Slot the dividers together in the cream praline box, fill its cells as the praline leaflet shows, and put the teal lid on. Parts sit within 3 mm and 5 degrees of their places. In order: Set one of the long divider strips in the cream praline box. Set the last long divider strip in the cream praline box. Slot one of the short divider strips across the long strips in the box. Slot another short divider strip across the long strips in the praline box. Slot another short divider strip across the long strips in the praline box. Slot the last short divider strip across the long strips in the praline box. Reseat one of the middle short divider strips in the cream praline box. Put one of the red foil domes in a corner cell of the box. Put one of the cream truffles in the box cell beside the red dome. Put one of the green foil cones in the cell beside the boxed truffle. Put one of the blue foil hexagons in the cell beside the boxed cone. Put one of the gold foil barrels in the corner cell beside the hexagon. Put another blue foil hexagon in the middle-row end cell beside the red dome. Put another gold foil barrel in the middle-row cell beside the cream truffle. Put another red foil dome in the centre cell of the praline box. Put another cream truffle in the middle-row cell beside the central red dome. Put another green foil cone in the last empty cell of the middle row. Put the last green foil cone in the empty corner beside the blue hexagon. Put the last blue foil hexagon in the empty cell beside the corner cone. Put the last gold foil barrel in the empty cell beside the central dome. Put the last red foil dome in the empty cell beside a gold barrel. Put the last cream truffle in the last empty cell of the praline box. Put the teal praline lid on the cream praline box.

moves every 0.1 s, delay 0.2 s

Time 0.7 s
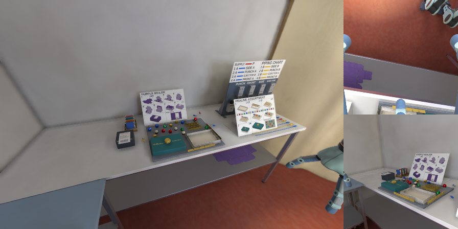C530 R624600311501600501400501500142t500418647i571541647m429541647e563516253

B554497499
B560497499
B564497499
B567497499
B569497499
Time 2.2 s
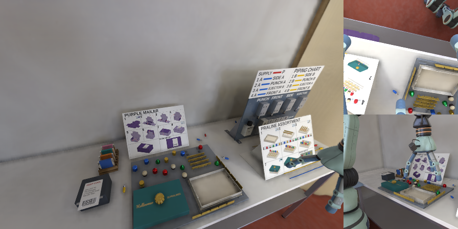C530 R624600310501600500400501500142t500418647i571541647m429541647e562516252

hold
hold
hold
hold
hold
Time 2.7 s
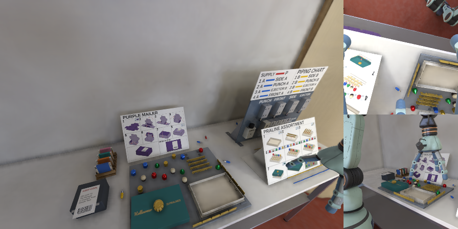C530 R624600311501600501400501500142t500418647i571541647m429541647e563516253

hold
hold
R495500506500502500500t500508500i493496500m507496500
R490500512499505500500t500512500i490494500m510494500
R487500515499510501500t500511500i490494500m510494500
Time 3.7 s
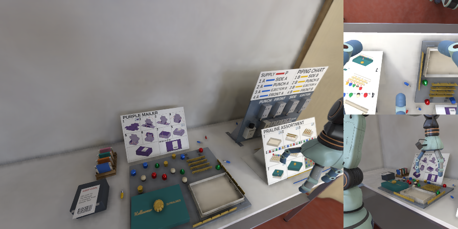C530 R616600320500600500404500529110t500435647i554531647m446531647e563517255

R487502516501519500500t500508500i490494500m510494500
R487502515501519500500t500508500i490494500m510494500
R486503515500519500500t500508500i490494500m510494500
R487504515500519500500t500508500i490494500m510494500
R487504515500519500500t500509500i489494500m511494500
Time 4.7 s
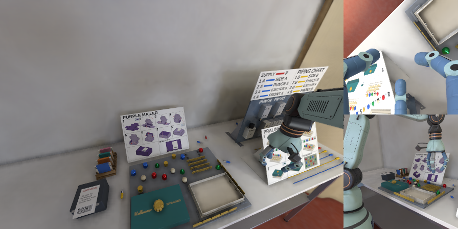C530 R602604337500600500446501584046t500462647i524514647m476514647e563519262

R487508514500519500500t500513500
R488509514500519500500t500503499i493496498m507496498
R488510514500519500500t500504500i499499500m501499500
R488509514500518500500t500502500
R488510514501519500500
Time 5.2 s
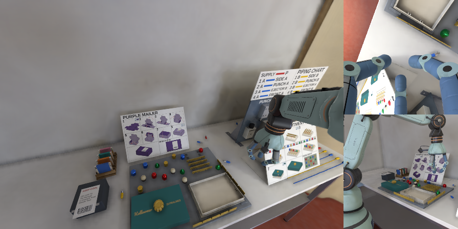C530 R595609344501600500480500598027t500475646i517510646m483510646e563522268

R489511513501519500500m499501500
R489512512500519500500
R490512512500519500500
R490513512500518500500
R490514512500519500500
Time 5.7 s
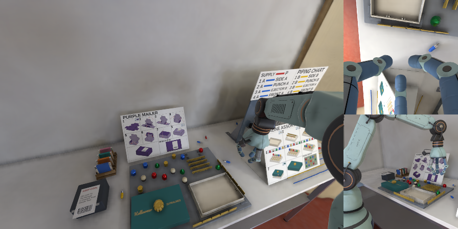C530 R589615352501600500515500599027t500478647i518511647m481511647e563525273

R490514511501519500500
R491514511501519500500
R491515510500519500500
R492516510500518500500
R492517509500519500500
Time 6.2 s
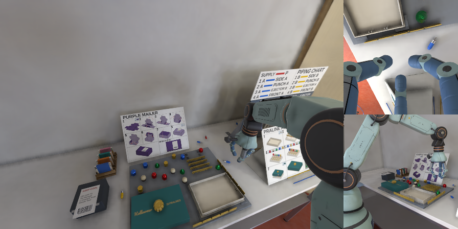C530 R584622358500600500549500587027t500478647i519511647m481511647e562529280

R493517508501519500500
R493518507501518500500
R494519507500519500500
R495519507500519500500
R495519506500519500500
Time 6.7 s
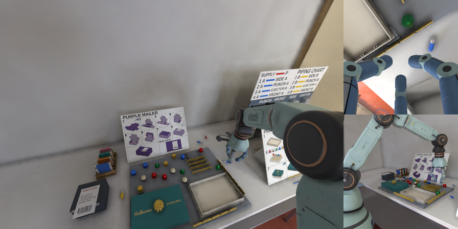C530 R580632362500600500576500565027t500478647i519511647m481511647e562533286

R496519504500518500500
R497519503501517500500
R498518502501514500500
R498516502500510500500
R499514501500505500500
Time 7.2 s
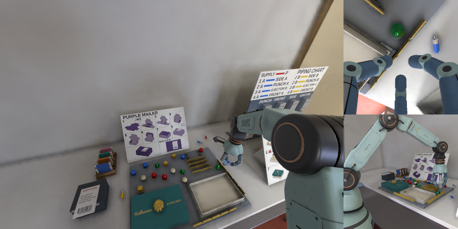C530 R578642365500600500593500537027t500478647i519511647m481511647e562537290

R500513500500502500500
R500507500
hold
hold
R503506500t500505500i495497500m504497500
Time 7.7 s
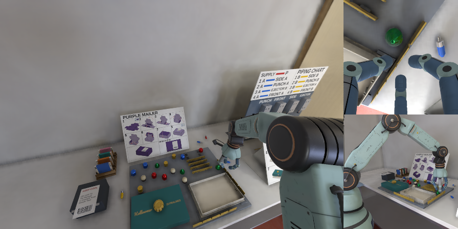C530 R578648365500600500595500532027t500478647i519511647m481511647e562539293

R505512500
R503515499t500505500i495497500m504497500
R501513500t500505500i494497500m505498500
R500510500t500505500i495497500m505498500
R500507500t500505500i494497500m505498500
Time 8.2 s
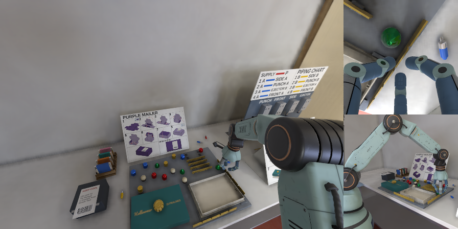C530 R579653365500600500595500532016t500484647i513508647m485508647e563541295

R500504500t500505500i494497499m505497500
Rt500505500i494497499m505497500
Rt500501500m505497500
Ri496497499m505497499
Rt500507496i492494495m507495495
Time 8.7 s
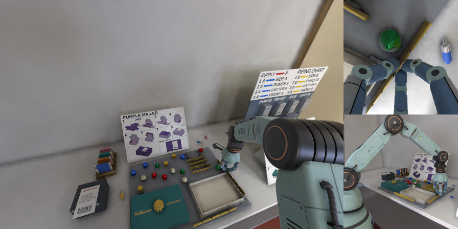C530 R579655365500600500595500532003t500489647i507505648m492505648e564542296

Rt500514493i486491490m514491490
Rt500519490i479488484m520489485
Ri480488485
Rm519489486
Rt500516491
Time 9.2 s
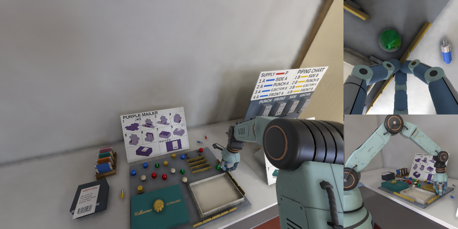C530 R579655365500600500595500532000t500491646i505504646m494504646e564542296

hold
R500498500
R500491500
R499483500
R498480498500498500500
R496482496500494500500
R492486493500489500500
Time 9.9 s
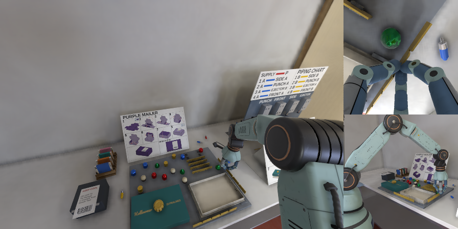C530 R579650365500600500595500533000t500491646i505504646m494504646e563539293

R488490490500484500500
R487495489500482500500
R486498488500481500500
R486499488499481501500
R486499488499481501500
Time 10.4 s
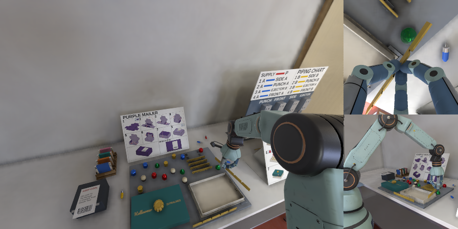C530 R574644360500600501583499556000t500491646i505504646m494504646e560534287

R486500488500481500500
R485500488500481500500
R485500488500481500500
R486500487500481500500
R486500487500481500500
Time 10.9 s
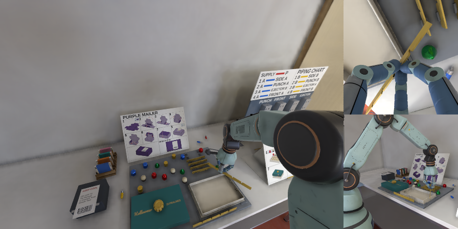C530 R566644354500600500558500581000t500491646i505504646m494504646e557530283

R486500488499482500500
R485500488499482501500
R485500488500481501500
R486500488500481500500
R486500487500481500500
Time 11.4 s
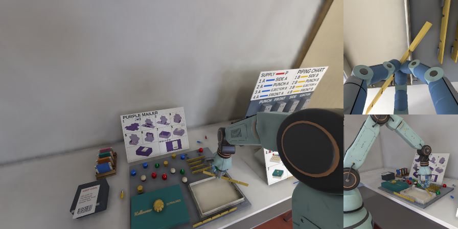C530 R558644347500600500526500596000t500491646i505504646m494504646e554527278

R485501487500481500500
R485501488500481500500
R486502489499482500500
R487503489499483501500
R489503490500486501500
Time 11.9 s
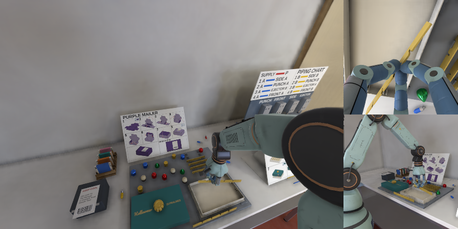C530 R550645340500600500491500600000t500491646i505504646m494504646e551525274

R492503493500490500500
R493505494500493500500
R495506496
R497504498500499500500
hold
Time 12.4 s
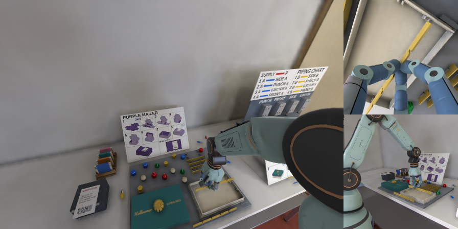C530 R545647336500600500470500596000t500491646i505504646m494504646e550524273

hold
hold
R499501502
R499502504
R499506503
R500509501
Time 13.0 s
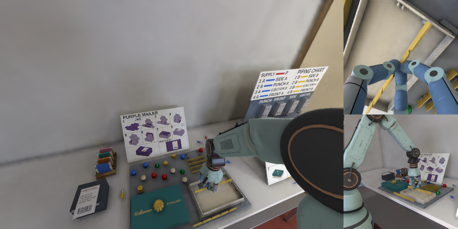C530 R544648336500600500470500595000t500491646i505504646m494504646e550525274

R500510500
R500510500
R500508500
R500506500
hold
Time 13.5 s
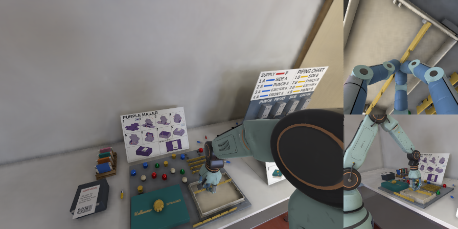C530 R544653337500600500470500595000t500491646i505504646m494504646e549527278

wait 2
Rt500508496i490493494m510494494
Rt500499500i499500500m501500500
Rt500498500i502501500m498501500
Rt500496500i503502500m497502500
Rt500494499i507503499m494503499
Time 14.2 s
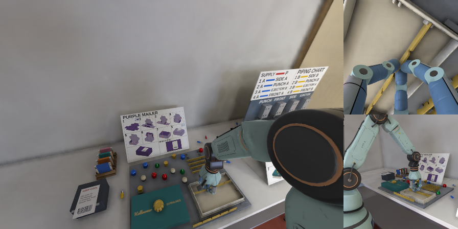C530 R544654337500600500470500595003t500489647i506505647m493505647e549527278

Rt500494500i507503500
Rt500497500i506502500
hold
Rt500501500m499500501
hold
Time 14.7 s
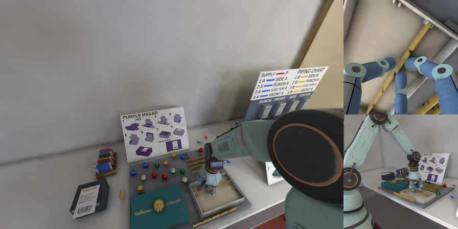C530 R544654337500600500470500595016t500484647i514508647m487508646e549527278

hold
R500493500t500494500i505503500m495503500
R500487498
R500484490
R501485480m497501500
R501488467i501500500
R501493458
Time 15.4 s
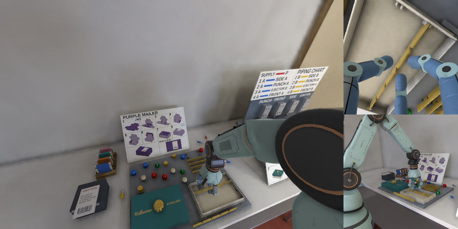C530 R544648334500600500470500595027t500478647i518511647m482511647e550523271

R501497456
R501501459
R501504467499499500500
R501505477
R500506486
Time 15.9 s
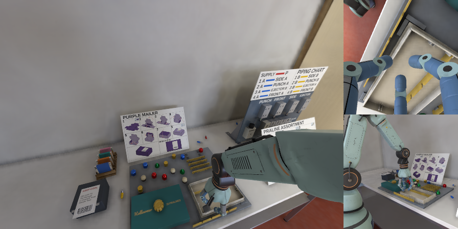C530 R545646313500600501470499595028t500478647i519511647m481511647e551517256

R500506491
R500504496
R500501499
hold
hold
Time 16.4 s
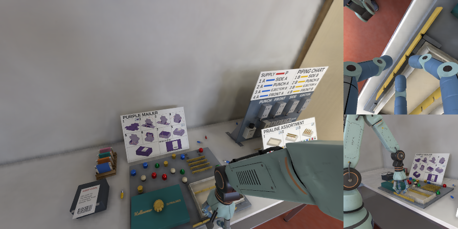C530 R545649307500600500469500595028t500478647i519511647m481511647e551516255

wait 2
Re501504494
Re501507490
R500499500e502509487
Re502510486
Re502512485
Re502513485
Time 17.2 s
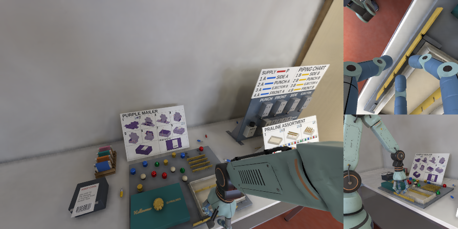C530 R545644307500600500469500595028t500478647i519511647m481511647e552515250

Re502514484
Re502516484
Re502517484
Re502517484
Re502518485
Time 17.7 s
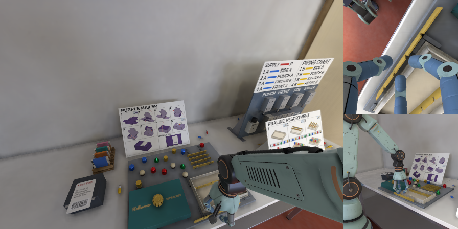C530 R545634306500600500469500595028t500478647i519511647m481511647e553514241

Re502518485
Re502519486
Re502519487
Re502520487
Re502519488
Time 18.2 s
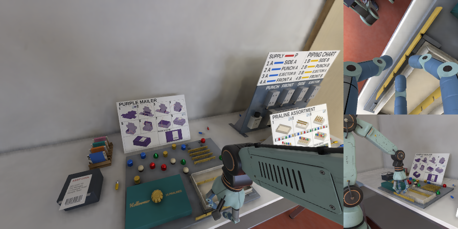C530 R545622304500600500469500595028t500478647i519511647m481511647e554512232

R500501500e502518491
Re502515493
Re501512494
Re501510496
hold
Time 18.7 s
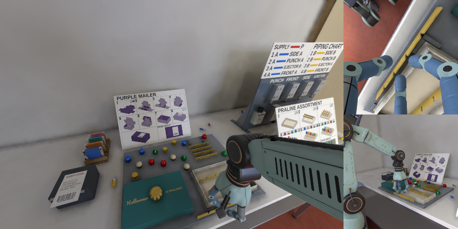C530 R545613302500600500469500595028t500478647i519511647m481511647e555512224

R500501501e500505498
hold
hold
hold
hold
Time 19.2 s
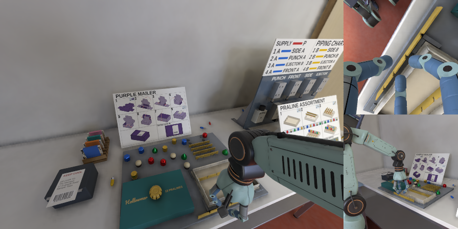C530 R545610301500600500469500595028t500478647i519511647m481511647e556512222

R502502500507500502500t500505500i496497500m505498500
R504503501514501504500
R505504500516501505500t500503500i498499500m502499500
R504504501516500506500t500504498i493497497m506496497
R504504502516500506500t500501499i498499499m501499499
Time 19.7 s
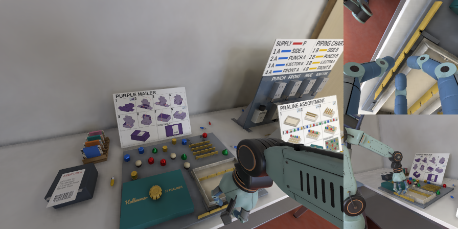C530 R546612302495599516471483594020t500482647i516509647m485509647e555512214

R504503501516501505500t500505498i493496497m507496497
R503502501510501502500t500508497i490494495m510494495
Rt500511495i487492492m514492492
Rt500496502i505503503m495503503
hold
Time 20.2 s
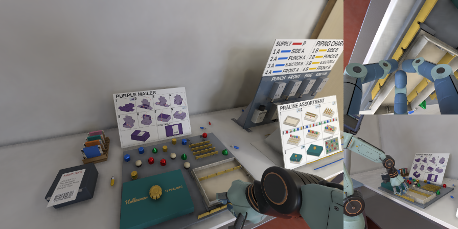C530 R547613303490593536473463589000t500491643i506503642m494503642e552514204

hold
R500503500
R500507500
R500508500
R500507499
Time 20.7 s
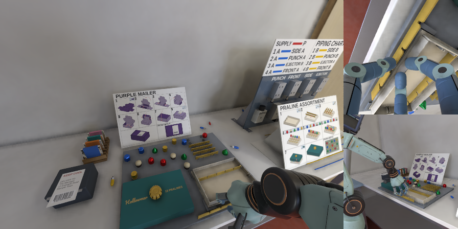C530 R547614303490593536473463589016t500483646i514508647m486508647e552514204

R500505498
R500503498
R500503498
R500503499
hold
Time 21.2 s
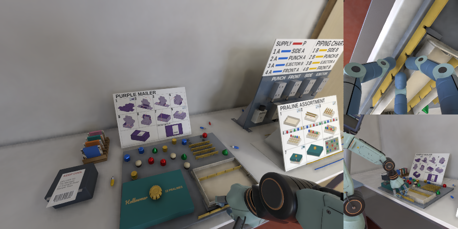C530 R547617302490593536473463589017t500483646i514508647m486508647e552514205

R500501500500500501500
hold
hold
hold
hold
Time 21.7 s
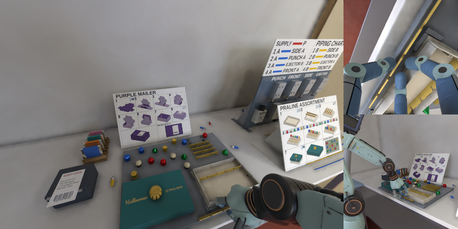C530 R547617302489593536473462589017t500483646i514508647m486508647e552513206

hold
Rt500502500i498499500m502499500
Rt500505500i495497500m504497500
Rm505497500
Rt500505500i495497500m505497500
